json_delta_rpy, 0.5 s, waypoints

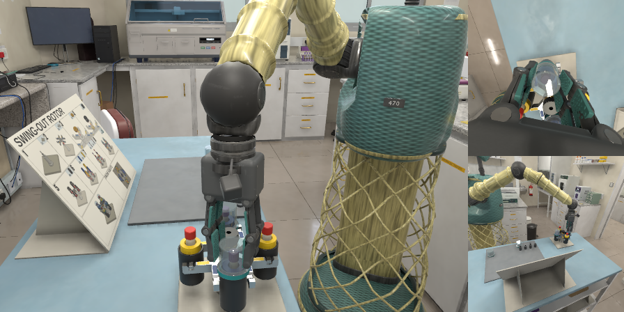R 983 -185 149, 8 5 -100, 12 -99 -4, 42. Camera 1387 5 475, -84 -40 -37, -43 90 1

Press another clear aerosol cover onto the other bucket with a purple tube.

{"arm": {"position": {"x": 4.7, "y": 3.2, "z": -1.4}, "rotation": {"roll": -2.8, "pitch": 4.2, "yaw": -0.1}, "grip": 0.29}}
